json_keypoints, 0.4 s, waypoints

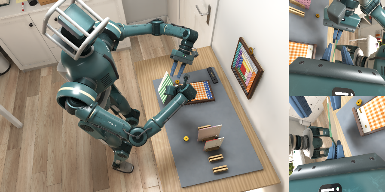R 417 16 199, -53 43 -74, 85 20 -49, 3. L 447 78 279, -26 -68 -68, -84 -19 51, 30. Base. Camera 561 -698 1237, -21 53 -82, 97 21 -11
{"right": {"points": [480.5, -35.3, 287.0, 407.5, 13.5, 204.3, 427.0, 18.1, 193.1]}, "left": {"points": [477.9, 159.9, 360.7, 425.9, 73.1, 291.5, 468.0, 82.4, 266.2]}, "base": [0.0, 0.0, 0.000]}

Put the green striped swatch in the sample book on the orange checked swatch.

{"right": {"points": [480.7, -35.4, 287.2, 409.0, 13.7, 203.8, 426.0, 17.7, 194.0]}, "left": {"points": [463.5, 122.2, 319.2, 420.0, 37.1, 244.8, 448.6, 44.0, 227.8]}, "base": [-0.1, -0.1, 0.000]}
